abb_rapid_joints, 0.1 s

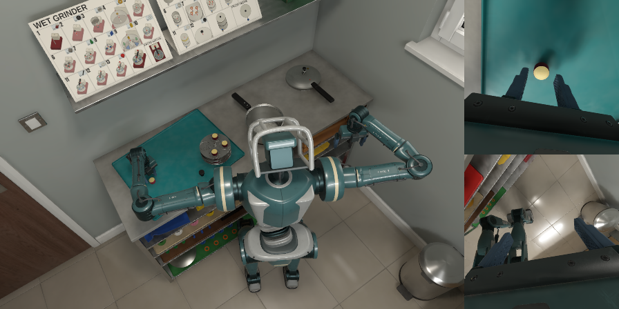R joints 34 104 -14 131 -68 97 -143, 275 -367 194, 0 0 -100, 0 -100 0, 110. L joints 88 104 -94 95 90 -84 33, 287 599 49, 0 -1 -100, 67 -74 0, 46. Torso joints 354. Base. Camera -614 140 1498, 57 2 -82, -7 -100 -7
T_ROB_R: MoveAbsJ [33.8,104.1,-14.2,131.4,-67.7,96.9,-143.0], vmax, fine, tool0;
T_ROB_R: g_MoveTo 110.0;
T_ROB_L: MoveAbsJ [87.6,103.7,-93.9,94.9,90.3,-84.0,33.4], vmax, fine, tool0;
T_ROB_L: g_MoveTo 46.2;
Set_torso [353.6];
Set_base [0.0,0.0,0.0];

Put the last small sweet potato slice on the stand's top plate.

T_ROB_L: MoveAbsJ [87.4,103.8,-94.3,95.1,90.2,-83.4,33.6], vmax, fine, tool0;
